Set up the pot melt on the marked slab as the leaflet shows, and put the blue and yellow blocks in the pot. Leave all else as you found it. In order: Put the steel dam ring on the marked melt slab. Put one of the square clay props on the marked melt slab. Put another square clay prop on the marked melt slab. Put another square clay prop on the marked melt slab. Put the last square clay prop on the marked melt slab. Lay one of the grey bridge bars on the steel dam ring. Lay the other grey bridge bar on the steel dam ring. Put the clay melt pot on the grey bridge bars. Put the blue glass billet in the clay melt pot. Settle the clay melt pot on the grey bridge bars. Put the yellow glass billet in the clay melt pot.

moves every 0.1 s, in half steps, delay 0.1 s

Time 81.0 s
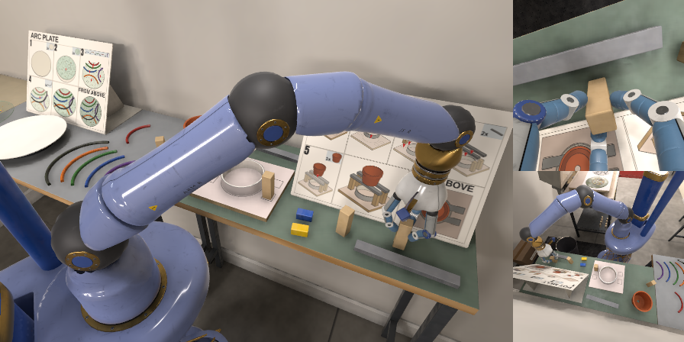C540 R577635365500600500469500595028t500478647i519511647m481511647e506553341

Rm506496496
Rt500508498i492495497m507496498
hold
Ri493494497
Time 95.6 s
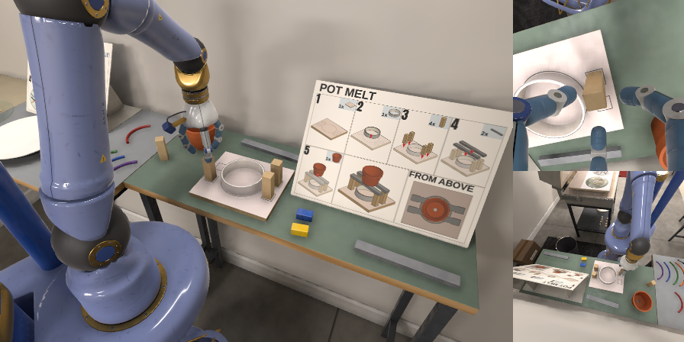C540 R462621422500600501466499594051t500466647i528517646m471517647e450519351

R432470551499494501500
R427480554500494500500
R425488555500494500500
R424494557500494500500
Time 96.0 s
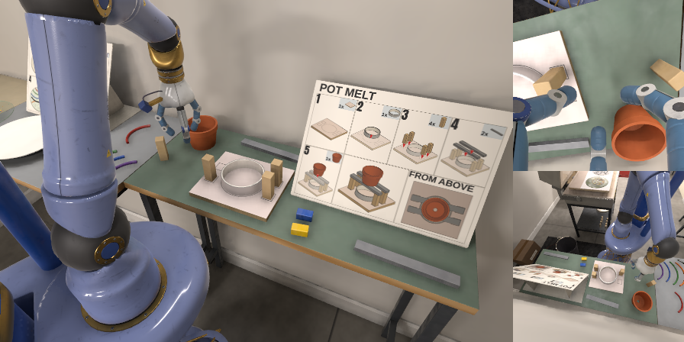C540 R446614434501600500462500593052t500466647i530517646m471517647e449520356

R424502557501494501500
R427512554501494501500
R441530545501494501500
R456544533
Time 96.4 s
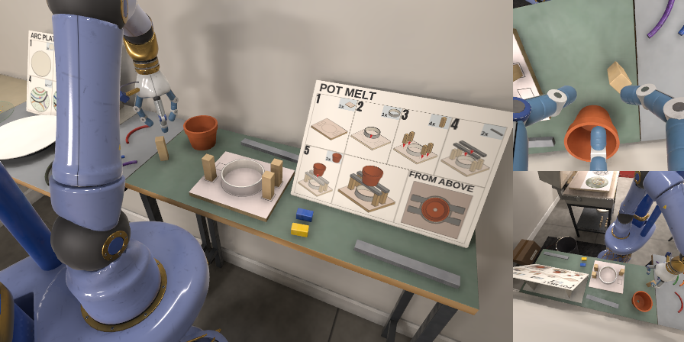C540 R429615447501600499458501591052t500466647i530517646m471517647e449524368

R477546517501498501500
R494538506501498501500
R503522500
hold
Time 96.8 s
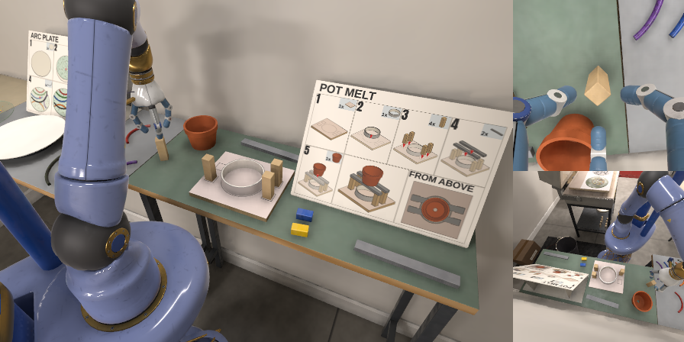C540 R423624451500600499457501590052t500466647i530517646m471517647e449529376

hold
hold
R506518497501502501500
R504534496501504501500
R504540496
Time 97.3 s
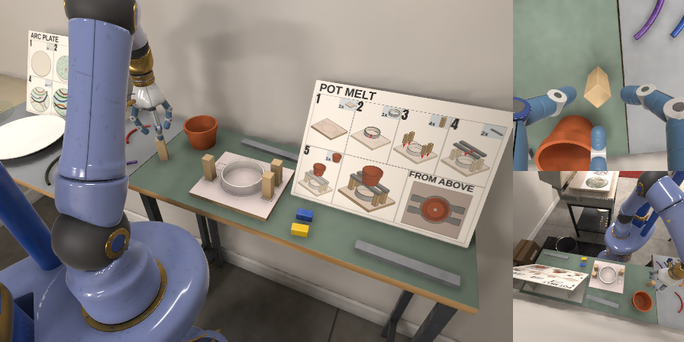C540 R424626450500600500457500590052t500466647i530517646m471517647e449529377

R506540497
R504532499
R504522499
R503512497
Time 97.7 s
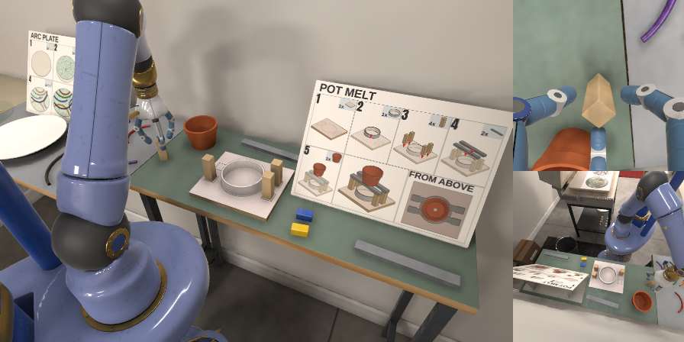C540 R424634450500600500458500591052t500466647i530517646m471517647e450531380

hold
R504502499499500501500
hold
hold
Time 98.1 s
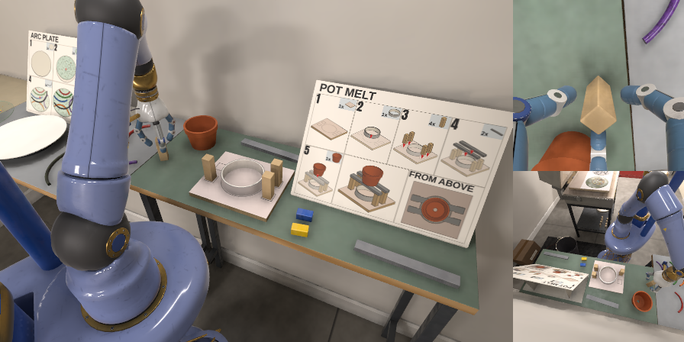C540 R424635450500600500458500591052t500466647i530517646m471517647e450532380

Rt500503500i498499501m503498500
Rt500508500i493496501m508496500
Rt500512500i490494500m511494500
Rt500512500i489494500m511494500
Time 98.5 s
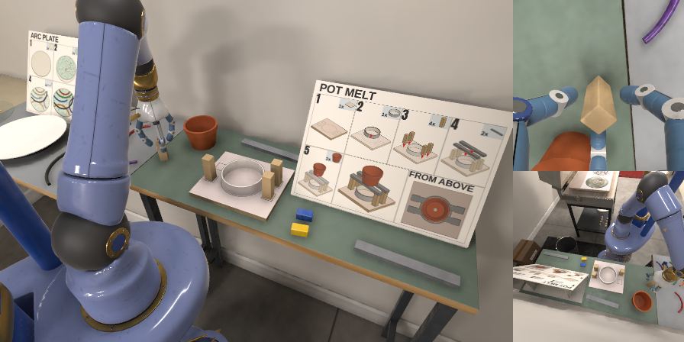C540 R424635450500600500458500591047t500469647i528516647m473515647e450532381

Rt500501500i497499499m503498499
Rt500503498i494497497m505497497
Rt500504497i493496496m507496496
Rt500504499i495497498m506497498
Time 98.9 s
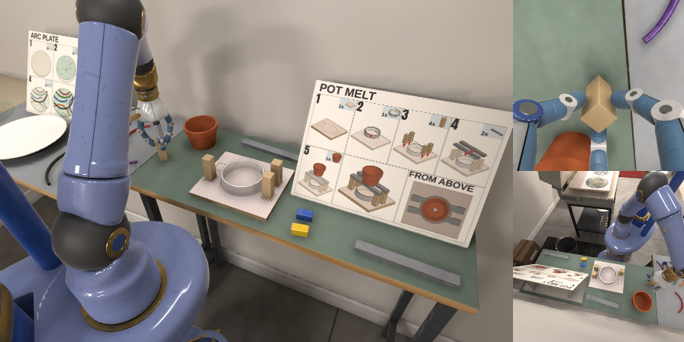C540 R424635450500600500458500591029t500477646i520511646m481511646e450532380

R504498499t500504499i495497498m506497498
R504484499
R506470497500504500500i494498498
R521460493500516500500
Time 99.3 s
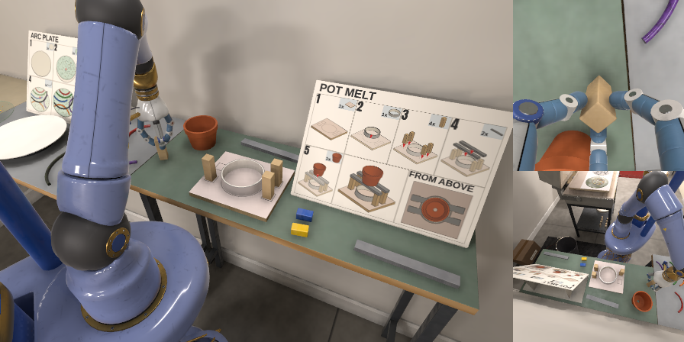C540 R424634450500600500458500591027t500478646i519510645m482510646e450531380

R537456489500530500500i494497498m506496497
R544466484500544500500t500505498i493496497m507496496
R548478483500554500500i492496497m509495496
R549488482500556500500t500506497i491496496m509495496
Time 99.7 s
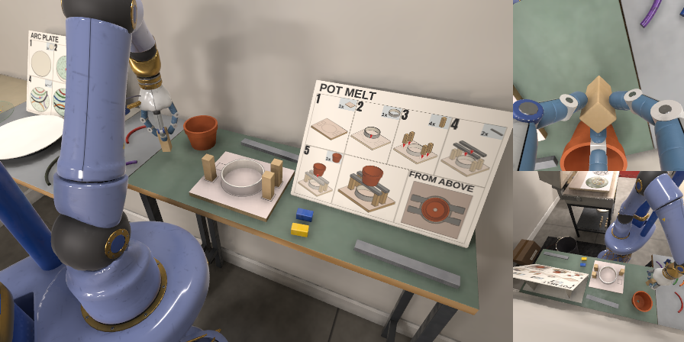C540 R429625448500600500479500598026t500478646i519510646m482510646e449527374

R547492484499556501500
R542492486499556501500
R542494486500556500500
R542496483499556499500
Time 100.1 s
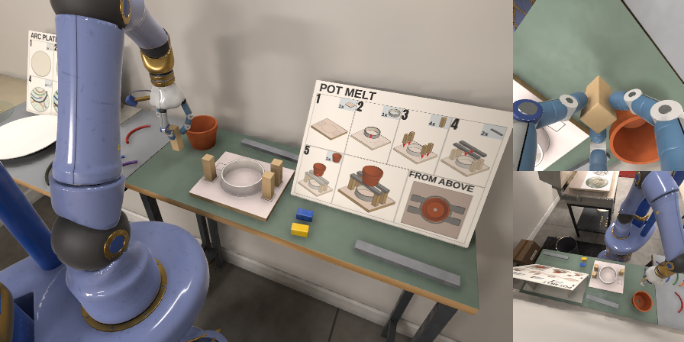C540 R439622445499600500522500598026t500479645i518510645m482510646e449525369

R541498484499554499500
R541498487500554500500
R540498486500556500500
R541500484500556500500
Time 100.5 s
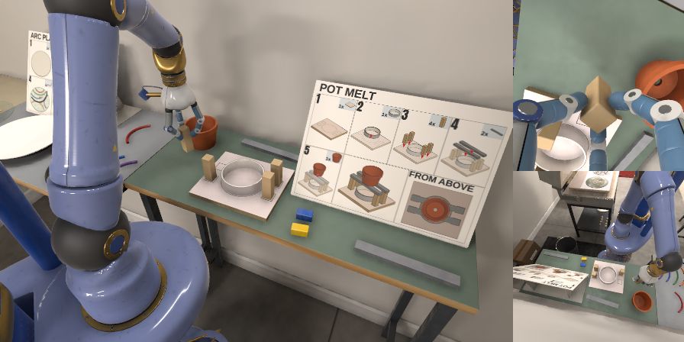C540 R447621442500600500561500579026t500479645i518510645m482510646e449523366

R541500484500554500500
R542500486500554500500
R542502486500556500500
R544502484500556500500
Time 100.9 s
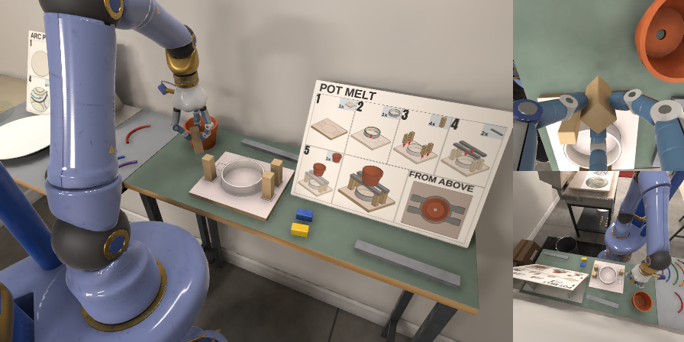C540 R456621439500600500588500547026t500479645i518510645m482510646e449523364

R547504484500554500500
R551510483499554499500
R549518482499552499500
R537526486500542500500
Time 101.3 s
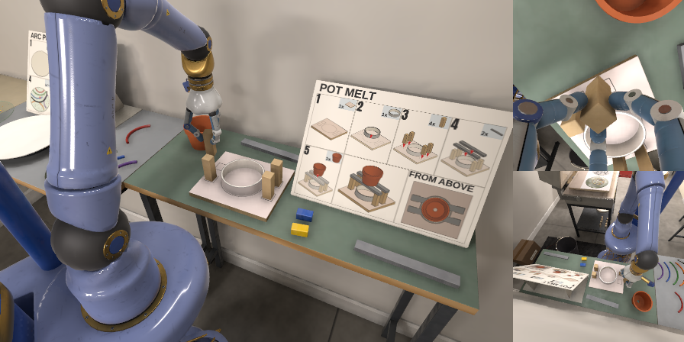C540 R465622436500600500600500505026t500479645i518510645m482510646e450523364

R520532491500528500500
R511522497
R506508497500502500500
hold
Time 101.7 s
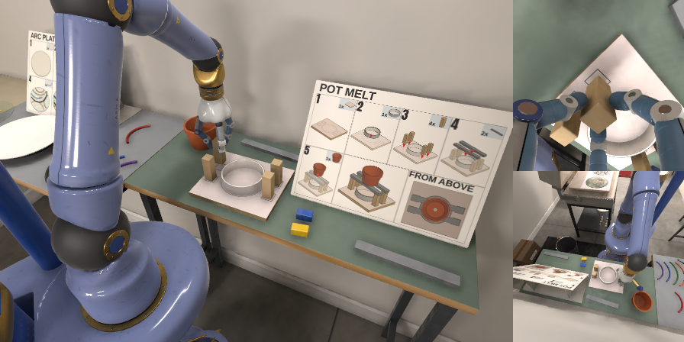C540 R470627434500600500598500483026t500479645i518510645m482510646e452524365

hold
R503502500
hold
R503502500
R501502501
hold
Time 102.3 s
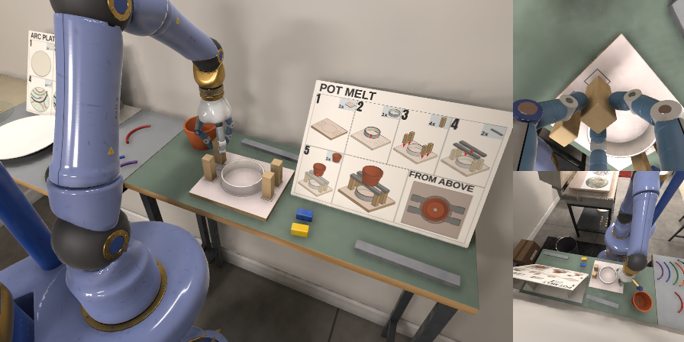C540 R470627434500600500598500483026t500479645i518510645m482510646e451524365

hold
hold
R504514496501502501500
R504524493500504500500
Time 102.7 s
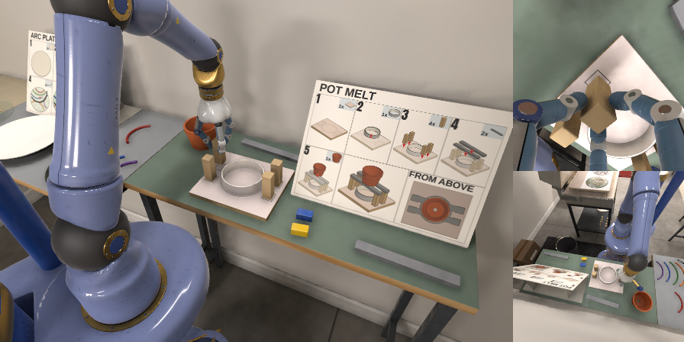C540 R470628434500600500598500482026t500479645i518510645m482510646e451524366

R504524496500504500500
R504518499
R504512499
hold
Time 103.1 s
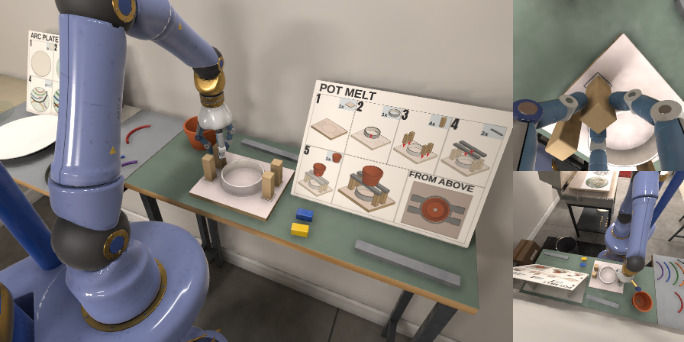C540 R470632433500600500598500480026t500479645i518510645m482510646e452524367

hold
Rt500504499i493498498m508497497
R504506499t500501500i498499499m503499499
Rt500499500i501500500m499500500
Rt500499500i501500500m499500500
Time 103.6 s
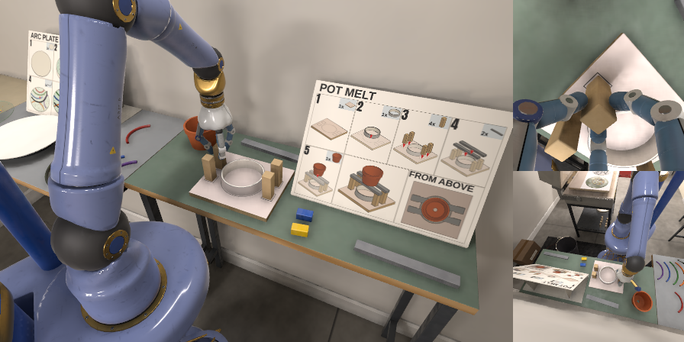C540 R470632433500600500598500480026t500479645i518511645m482510646e452524367

Rt500498500i502501500m499501500
R503502500t500497500i502501500m498501500
R503488500t500494500i505503500m494504500
R504472499t500489501i510506501m488507500
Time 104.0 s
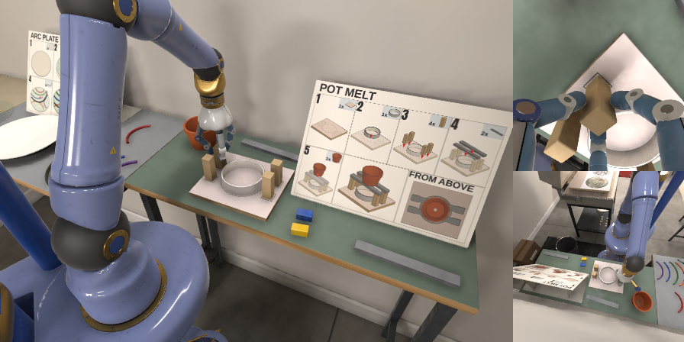C540 R470632433500600500598500480031t500476645i520511645m479512646e452525367

R508452494500498500500t500490501i510506501m490506500
R517436491500496500500
R541440473499490501500t500497500m498501500
R565454455499484501500
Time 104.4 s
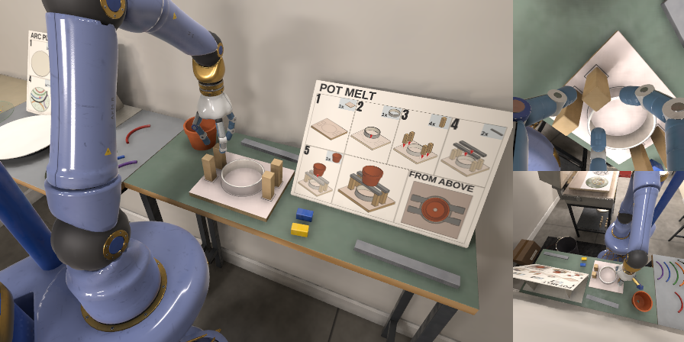C540 R471621433500600501598500482054t500466646i529517646m469518646e450522362

R581474442499480501500t500499500
R585492438499476501500
R588504438499474501500
R588510438499472499500
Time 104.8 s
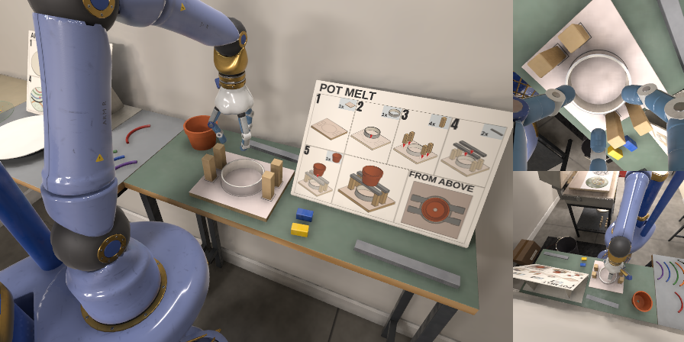C540 R486614421499600501600501497056t500464646i531518646m469518646e452520355

R588512438499472499500
R585512438500472500500
R585512438500470500500
R586512439499468499500
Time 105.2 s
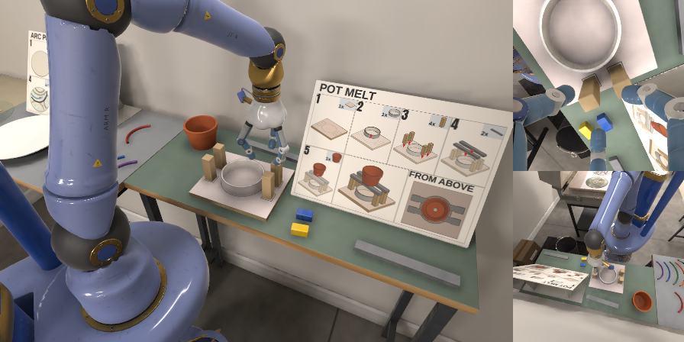C540 R505616407499600501598500518056t500464646i531518646m469518646e458520352

R586514439497468500500
R588514438499468501500
R586514436500468500500
R585512438500468497500
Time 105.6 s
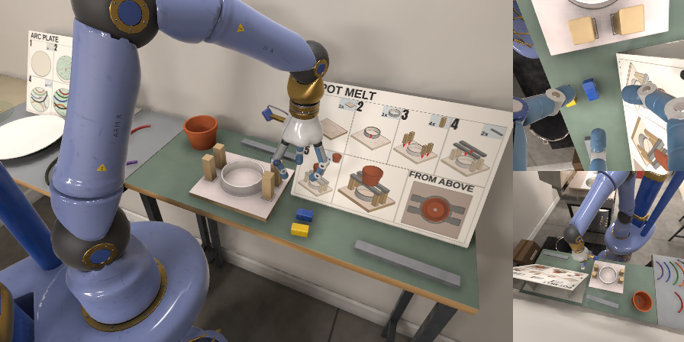C540 R524618393499600500591501542056t500464646i531518646m469518646e467523351

R586512439499468499500
R586512439500468500500
R586514439500470500500
R586514439499470499500
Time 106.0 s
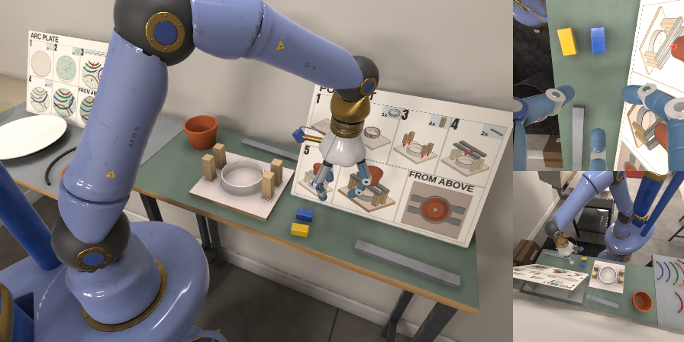C540 R542620379499600500578500563056t500464646i531518646m469518646e478528349

R586514439499472499500
R588518438501472499500
R585524440501474499500
R582532443499478499500
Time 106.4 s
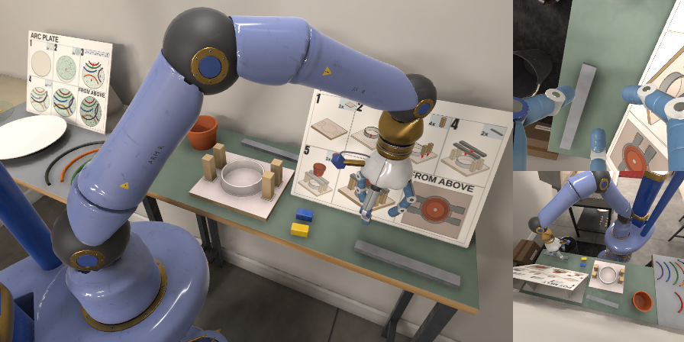C540 R560623366499600501561500579056t500464646i531518646m469518646e491536344

R572546453499480499500
R558554462500484497500
R537552477500490497500
R517542494499494499500
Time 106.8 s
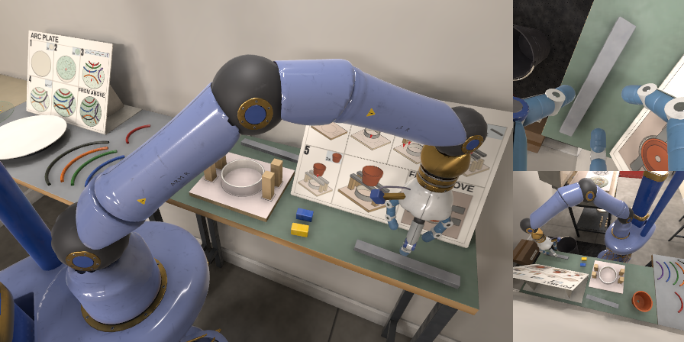C540 R575632355499600500548500587056t500464646i531518646m469518646e503548340

R508524500
R506508500
hold
hold
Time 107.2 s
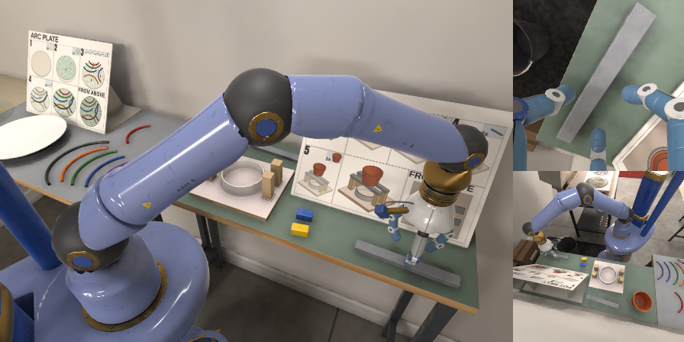C540 R576637353500600500546500589056t500464646i531518646m469518646e505551340

hold
hold
R507504501
hold
hold
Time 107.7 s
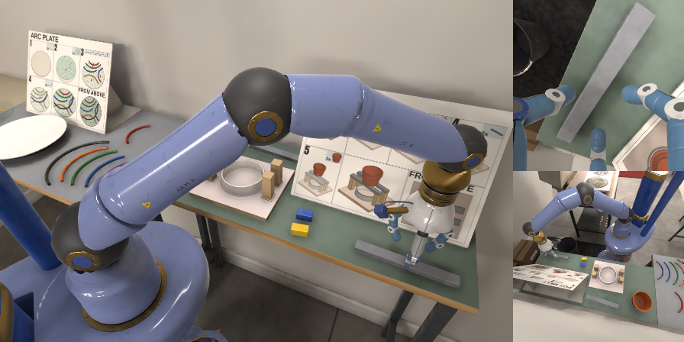C540 R576637354500600500546500589056t500464646i531518646m469518646e505551340

hold
R510518501
R511532503
R508538503
R506538500
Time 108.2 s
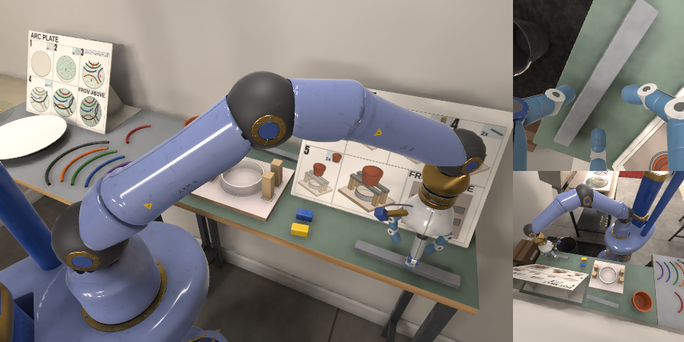C540 R577640354500600500546500589056t500464646i531518646m469518646e506553340

R506532500
R506524500
hold
hold
